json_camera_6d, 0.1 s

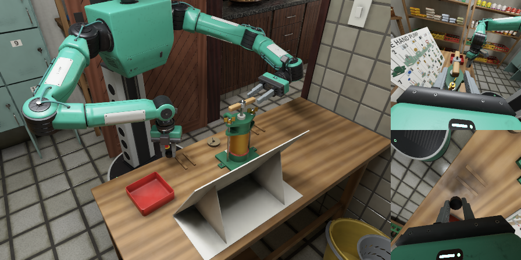R -103 92 1069, 4 81 59, 100 2 -10, 29. L 221 -120 1010, -78 55 -28, -57 -46 68, 41. Base. Camera 768, -3 -81 -59
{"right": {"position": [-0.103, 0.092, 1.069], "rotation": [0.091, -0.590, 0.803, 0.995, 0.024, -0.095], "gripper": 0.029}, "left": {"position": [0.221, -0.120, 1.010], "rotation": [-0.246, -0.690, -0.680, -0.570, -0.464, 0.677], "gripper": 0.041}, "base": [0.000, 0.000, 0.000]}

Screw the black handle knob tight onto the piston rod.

{"right": {"position": [-0.076, 0.053, 1.046], "rotation": [-0.063, -0.589, 0.806, 0.997, -0.066, 0.030], "gripper": 0.020}, "left": {"position": [0.210, -0.112, 1.006], "rotation": [-0.245, -0.690, -0.681, -0.571, -0.464, 0.677], "gripper": 0.041}, "base": [0.000, 0.000, 0.000]}
